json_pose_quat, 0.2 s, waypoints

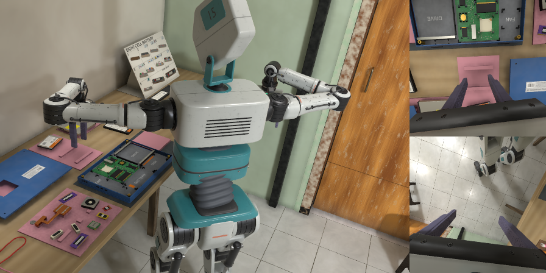R 304 -355 175, 0 0 -100, 54 84 0, 128. L 414 452 80, -1 -1 -100, -78 62 0, 61. Base. Camera -1197 576 1094, 79 -34 -51, -33 -94 12
{"right": {"position": [0.304, -0.355, 0.175], "rotation": [0.002, 0.284, 0.959, -0.002], "gripper": 0.128}, "left": {"position": [0.414, 0.452, 0.080], "rotation": [0.008, 0.435, -0.901, 0.003], "gripper": 0.061}, "base": [0.000, 0.000, 0.000]}

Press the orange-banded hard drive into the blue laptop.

{"left": {"position": [0.454, 0.496, 0.079], "rotation": [0.002, 0.450, -0.893, 0.002], "gripper": 0.102}}
